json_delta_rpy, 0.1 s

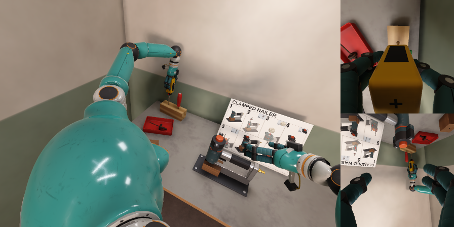R 471 -95 364, 15 84 -53, -98 18 1, 84, tips 0 -52 146, 12 50 147, -12 49 147. L 455 602 221, -3 2 -100, 85 53 -2, 36, tips 0 27 145, 12 -27 147, -12 -25 147. Base. Camera 26 -300 754, 35 71 -61, 92 -38 8

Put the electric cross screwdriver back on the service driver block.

{"left": {"position": {"x": 0.0, "y": 0.3, "z": -10.7}, "grip": 0.17}}
